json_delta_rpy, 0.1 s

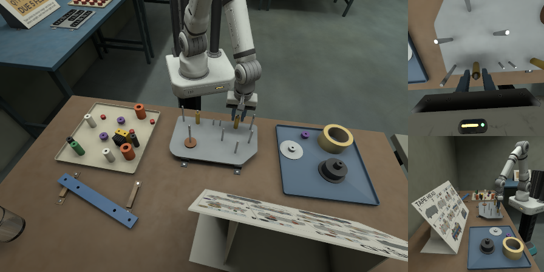R 460 100 98, 0 0 -100, -37 -93 0, 27. Base. Camera 980 -186 721, -59 16 -79, 24 97 2

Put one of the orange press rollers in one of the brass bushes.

{"arm": {"position": {"x": -1.4, "y": -3.4, "z": 18.0}}}
